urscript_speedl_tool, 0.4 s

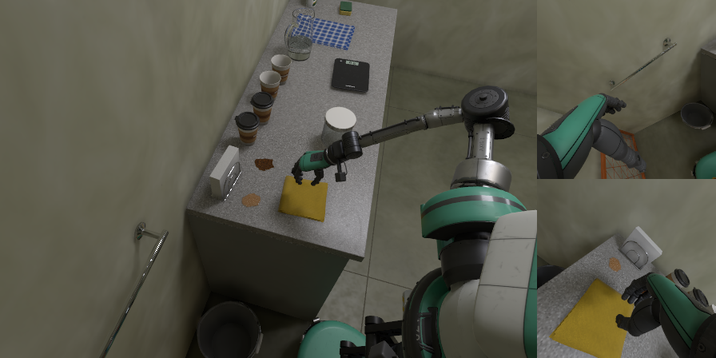R 161 936 660, 1 100 0, -98 0 20, 29, tips 15 25 124, 21 69 125, 4 69 125, -12 70 122, -27 72 109. L 50 619 0, 0 100 0, 98 0 -20, 96, tips 15 12 123, 21 -106 124, 4 -106 125, -13 -107 122, -28 -104 102. Camera 1950, 3 81 58, 100 -4 0

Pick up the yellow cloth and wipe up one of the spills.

speedl(in_tool([0.002, -0.001, 0.065, 0.00, -0.02, -0.02]), a=5) # right
rq_move(176) # right
set_thumb([0.000, 0.000, 0.000]) # right
set_index([0.000, 0.000, 0.000]) # right
set_middle([0.000, 0.000, 0.000]) # right
set_ring([0.000, 0.000, 0.000]) # right
set_little([0.000, 0.000, 0.000]) # right
speedl(in_tool([0.000, 0.000, 0.000, 0.00, 0.00, 0.00]), a=5) # left
rq_move(0) # left
set_thumb([0.000, 0.000, 0.000]) # left
set_index([0.000, 0.000, 0.000]) # left
set_middle([0.000, 0.000, 0.000]) # left
set_ring([0.000, 0.000, 0.000]) # left
set_little([0.000, 0.000, 0.000]) # left
